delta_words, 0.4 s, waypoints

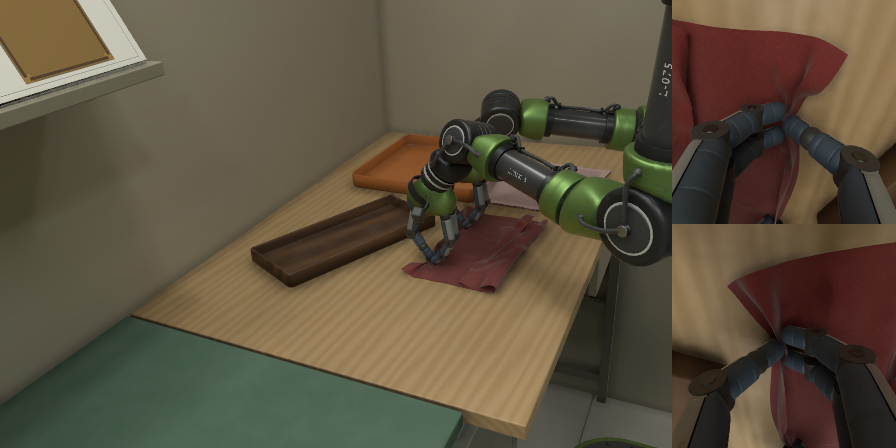R 209 576 1200, 0 100 0, 86 0 -51, 0, tips 0 -8 145, 12 7 146, -12 6 147. L 126 577 1064, 0 100 1, -86 0 51, 0, tips 0 8 145, 12 -7 146, -12 -6 146. Base. Camera 593, -4 42 90, 100 10 0

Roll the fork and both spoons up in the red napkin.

R down 1 near 1 tipaway 0t500507498i500493498m500493498 L down 3 near 1 tipaway 0 open 1t500501501i500506500m500504501 B500500500
